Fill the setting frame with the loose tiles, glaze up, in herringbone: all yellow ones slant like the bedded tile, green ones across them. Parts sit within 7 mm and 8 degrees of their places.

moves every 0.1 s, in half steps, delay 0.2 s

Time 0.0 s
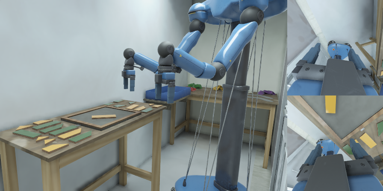C510 R477550587500600500455500589094e548515617 L525546486500600500455500589094e594512518

hold
B501500499
B502502497
R500500500 B504503494
B507505491
B509506489
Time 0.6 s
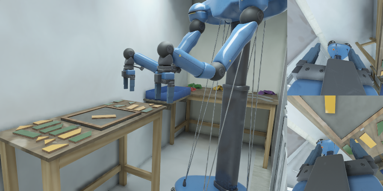C510 R477550588500600500456500590094e547515617 L524546486500600500455500590094e593512518

L499500498 B511508486
B513509483
B516510480
B518511478
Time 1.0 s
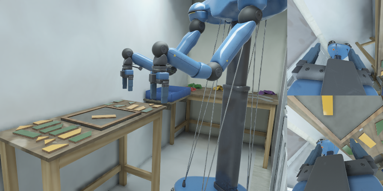C510 R474550589500600500459500591094e546515616 L517546486500600500459500591094e588512515

B519513476
B521514473
B523515471
B524516469
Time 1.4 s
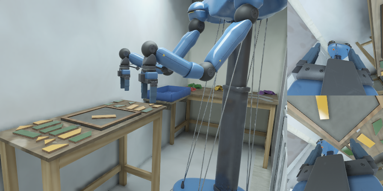C510 R469550593500600500466500594094e543515614 L505546486500600500465500594094e578512511

B526517467
B528517465
B529518463
B530519462
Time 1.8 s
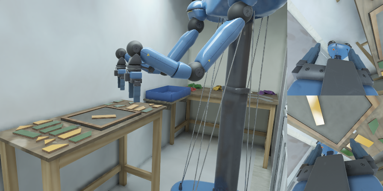C510 R461550599500600500476500597094e537515612 L485546489500600500476500597094e559512505

B531520461
B532520459
B533521458
B533522458
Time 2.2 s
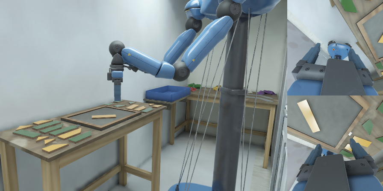C510 R455550606500600500487500599094e532515611 L467546494500600500487500599094e545512502

B534522457
B534521456
B535522456
B535522457
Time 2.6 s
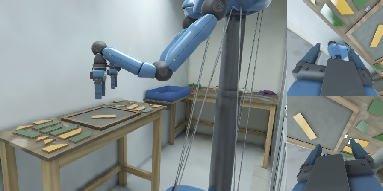C510 R447550616500600500502500600094e523515610 L442546504500600500502500600094e518512500

B535522456
B534521457
B533521457
B533521458
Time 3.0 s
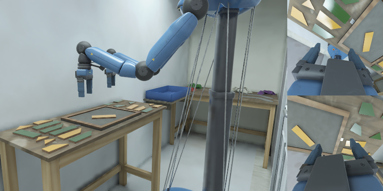C510 R442550625500600500514500599094e518515610 L424546514500600500514500599094e501512501

B533521458
B532521460
B531520461
B530519462
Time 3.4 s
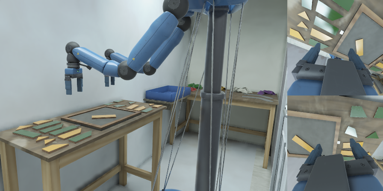C510 R438550636500600500526500596094e511515610 L405546528500600500526500596094e480512505

B529518463
B527518466
B525517468
B524515469
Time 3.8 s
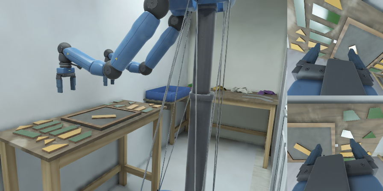C510 R435550646500600500539500592094e503515612 L389546544500600500538500592094e458512512

B522514471
B520514474
B518513476
B517511478
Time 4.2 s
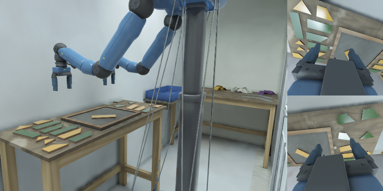C510 R434550653500600500546500589094e500515614 L380546555500600500546500589094e448512517

B515509481
B513508484
B511507487
B508506489
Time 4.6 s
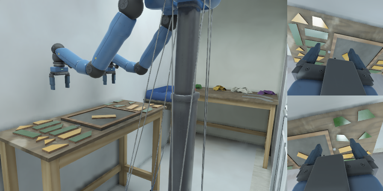C510 R434550659500600500551500586094e497515615 L373546564500600500551500586094e438512523

B506505492
B504503495
hold
hold
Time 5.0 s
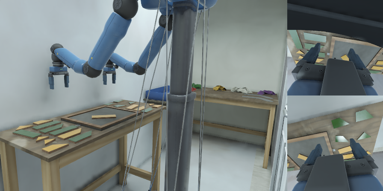C510 R433550661500600500554500584094e495515616 L370546569500600500554500584094e433512526

hold
hold
hold
hold
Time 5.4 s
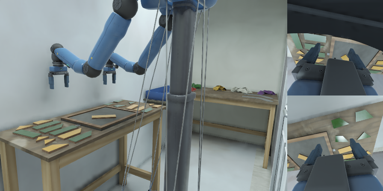C510 R434550661500600500554500584094e495515616 L370546569500600500554500584094e433512526

hold
R500506500e500508500 L500506500e500508500
R502520499e500522500 L502520499e500522500
R502536499e500536500 L502536499e500536500
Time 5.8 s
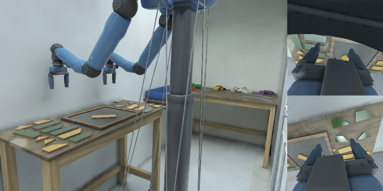C510 R433550661500600500554500584094e495515616 L370546569500600500554500584094e433512526

R500548500e502542499 L500548500e502542499
R498552501e502542499 L498552501e502542499
R500544500e500540500 L500544500e500540500
R502538499e500540500 L502538499e500540500
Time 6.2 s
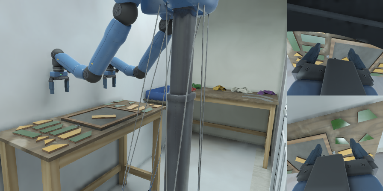C510 R433560662500600500554500584094e495524616 L370556569500600500554500584094e433521525

R502534499e500540500 L502534499e500540500
R502526499e496538502 L500526500e496538502
R500512500e496522502 L500510500e496522502
hold
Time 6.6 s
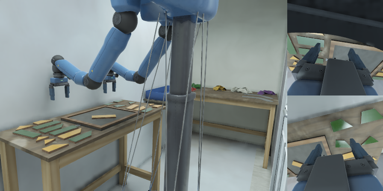C510 R434568661500600500554500584094e495530616 L370564569500600500554500584094e433528525

hold
hold
hold
R501504502500496500500 L500506496
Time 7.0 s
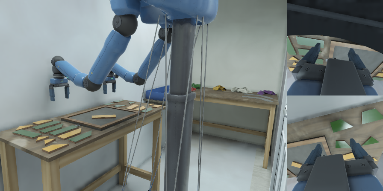C510 R433568661500600500554500584094e495533616 L370564569500600500554500584094e433531526

R504510507500492500468 L497514488500500500468
R507516519500478500500 L490522467500498500500
R510522533500462500500 L483528444500496500500
R515526548500444500500 L477534416500494500500
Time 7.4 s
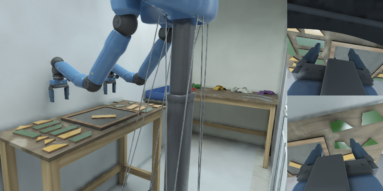C510 R434570663500600500550500587094e495533616 L370566567500600500554500584094e433531525

R518530560500430500500 L469538397500492500500
R520532568501422502500 L468542384500492500500
R522532572501416502500 L465542379500492500500
R523530574501414502500 L464540377498492501500
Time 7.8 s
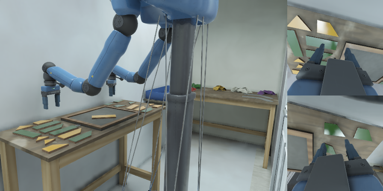C510 R437576674500600500506500600062e496531621 L364574547500600500550500587062e434535516

R522528572500416500500 L464536377498492501500
R521528570502418499500 L467532383498492501500
R521526565503424501500 L469530391500492500500
R517520552501438502500 L474524410500494500500
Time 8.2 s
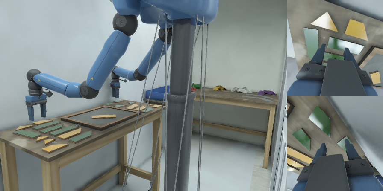C510 R443584692500600499438501579062e495524633 L355584517500600500544500590062e432537503

R512514539501452502500 L481516434498496501500
R507510523502470499500 L489510459
R503506512502486499500 L495506480
R502504504
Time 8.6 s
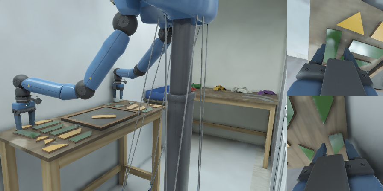C510 R445588701500600499415500552062e495519638 L351588502500600500541500591062e430536497

hold
hold
L500500500
hold
L500502500
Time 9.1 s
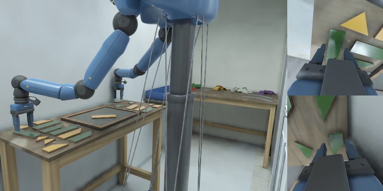C510 R446588702500600500413500549062e494518639 L350588501500600500541500591062e430535497

L500506500
L499512498
L499516498500502500500
L500518500
L500518500
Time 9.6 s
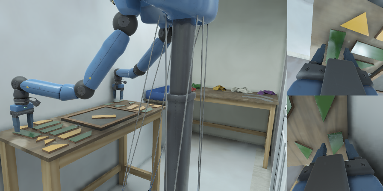C510 R446588702500600500413500549062e494518639 L350590501500600500541500591062e430535497

L502514499
L502508499500500500477
L500504500
hold
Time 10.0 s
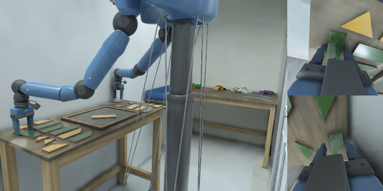C510 R446588702500600500413500549062e494518639 L350594501500600500541500591062e430535497

hold
hold
hold
L502498499
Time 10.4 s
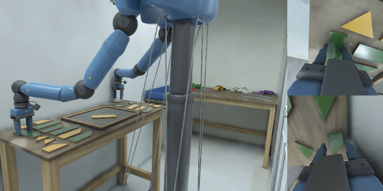C510 R446588702500600500413500549062e494518639 L350594501500600500541500591049e430535497

L502492499
L500482500
L504472503
L511464508500502500500
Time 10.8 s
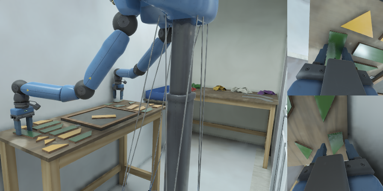C510 R446588702500600500413500549062e494518639 L350593501500600500541500591049e430536497

L527464523500508500500
L544466541500512500500
L567478559500516500500
L584490572500520500500
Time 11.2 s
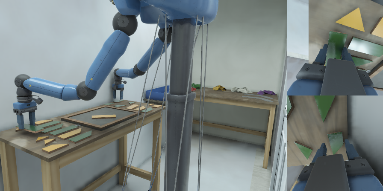C510 R446588702500600500413500549062e494518639 L356585506500600500546500589049e435538498

L595498580500522500500
L598498586502522499500
L600500587501522497500
L600500587501524497500
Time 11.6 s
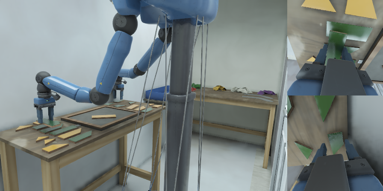C510 R446588702500600500413500549062e494518639 L373584520499600500558501582049e447544501

L598500586502524499500
L598500586500524500500
L600500587499524498500
L600500587501524497500
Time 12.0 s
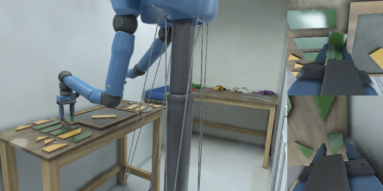C510 R446588702500600500413500549062e494518639 L397584542499600500573501568049e464548503

L599500588502524499500
L599500588502524499500
L599500588502524499500
L599500588501524497500
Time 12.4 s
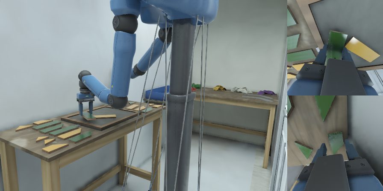C510 R446588702500600500413500549062e494518639 L419584561499600500584501554049e470549504

L599500589499522498500
L599502588500522500500
L595504585502524499500
L591506580501522497500
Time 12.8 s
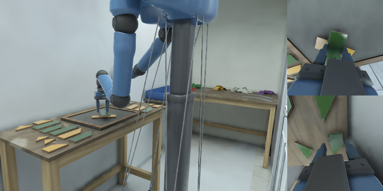C510 R446588702500600500413500549062e494518639 L441585579499600499592501538049e472548509

R500498500 L575508566501516497500
L555510549502512499500
L533508531502508499500
L514504515500504500500
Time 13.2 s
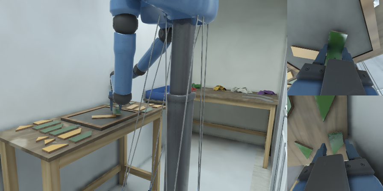C510 R446588702500600500413500549062e494518639 L456586593500600500596500526049e473547516

L505502506500502500500
hold
hold
L500498500
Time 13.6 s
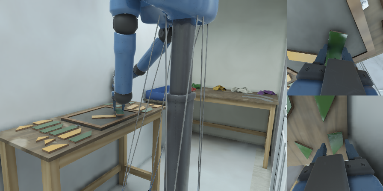C510 R446588702500600500413500549062e494518639 L459587596500600500597500523049e474546519

hold
R500502500 L498500501
R500504500
R499508498 L498502501
R499510498 L500506500
R500512500 L502508499
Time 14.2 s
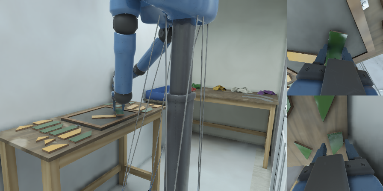C510 R446589702500600500413500549062e494517640 L459588596500600500597500523049e474546519

R500514500 L501510497
R500514500 L498510496
R499512498 L498510496
R499508498 L499506494
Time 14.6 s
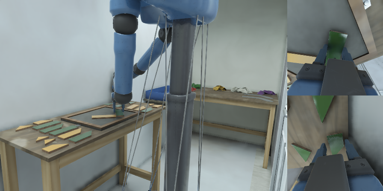C510 R445592702500600500413500549062e494517640 L459590596500600500597500523049e474546519

R500506500500500500477 L499502494500500500510
L500500496500500500508
hold
hold
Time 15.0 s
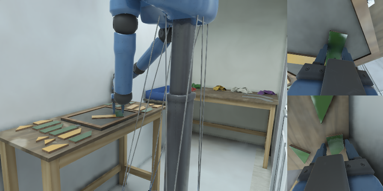C510 R445594702500600500413500549060e493515641 L459591595500600500597500523049e474547517

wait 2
L500498500
R500492500 L500494500
R499482498 L496488497500498500505
R502472495500502500500 L486480494500492500500
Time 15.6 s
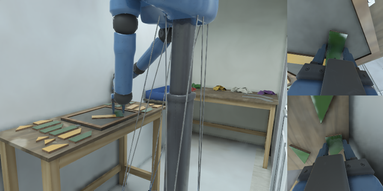C510 R445594702500600500413500549049e493515641 L459591594500600500597500523057e474547517

R505466487500506500500 L471476485500482500500
R508466467500520500500 L447476475500466500500
R514470442500536500500 L424478464500452500500
R520480414500552500500 L401486453500440500500
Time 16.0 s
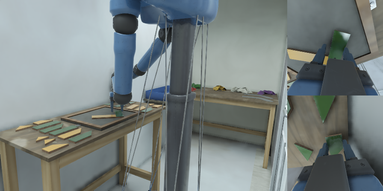C510 R446588700500600500415500553049e496522636 L454587592500600500594500533062e472547517

R526490394500564500500 L389494447500432500500
R530496380497574499500 L385496447500428500500
R532500375497578499500 L384498445498428501500
R532502375497578499500 L384500445499428503500
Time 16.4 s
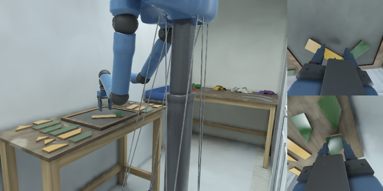C510 R451584680499600501445499583049e506537618 L432584582501600500568499573062e467547514

R534502374497578499500 L382500446499428503500
R531502373499578498500 L383498448500428500500
R531502373499580498500 L383500448500428500500
R531500373498580501500 L382500446499428503500
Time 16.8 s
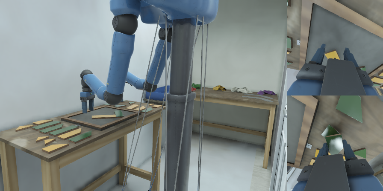C510 R457584656500600501493499600049e515545604 L409584572500600500527500596062e461546514

R531500373498580501500 L382498446499428503500
R532502375497578499500 L383498448499428503500
R532504375497578499500 L383502448498428501500
R532506379500576500500 L386506449498432501500
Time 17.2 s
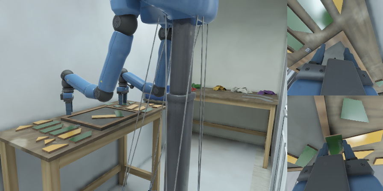C510 R465584625500600501558499582049e533550587 L380584558501600500465500594062e444540516

R529510386500570500500 L392508453501436502500
R523512406498558501500 L413512463501446502500
R518512431498544501500 L435512472499460503500
R511510459497528499500 L462510485499476503500
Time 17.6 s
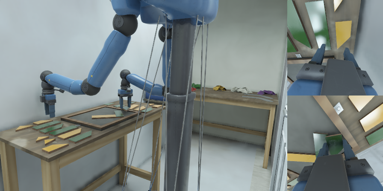C510 R471585602500600501589499545049e545549583 L359586549501600500428501569062e431533516

R506508479497514499500 L482506495501488502500
L495504498
hold
L500500500
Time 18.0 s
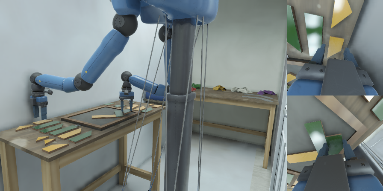C510 R473587592500600500597500524049e550549583 L349588544500600500414500552062e424528515

hold
hold
R500500500 L501502502
R500502500 L501504502
R500504500 L500508500
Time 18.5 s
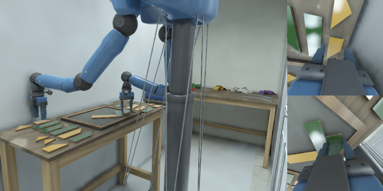C510 R473587592500600500597500523049e550549583 L349588544500600500414500552062e424528515

R502506499 L500512500
R502508499 L502514499
R499508498 L500514500500502500500
R498508496 L500514500
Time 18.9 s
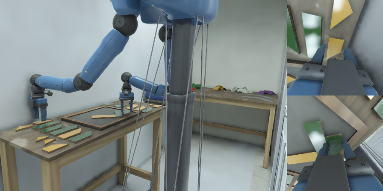C510 R473588592500600500597500523049e550549583 L349591544500600500414500552062e423528515

R499506494 L500512500
R499504494 L500508500
R499500494500500500510 L500504500500500500477
R500498496500500500508 L500502500
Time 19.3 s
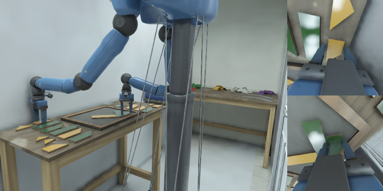C510 R473590591500600500597500523049e550549583 L349594544500600500415500553062e423528515

hold
hold
hold
hold
